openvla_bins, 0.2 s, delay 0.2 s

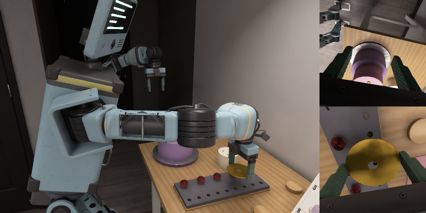R 307 240 842, 2 95 32, 34 30 -89, 91. L -21 -101 1281, 5 98 18, 96 -10 27, 70. Base. Camera 1478, -1 -95 -33

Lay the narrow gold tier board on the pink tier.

113 102 150 129 121 126 206 128 128 128 128 128 128 162 128 128 128
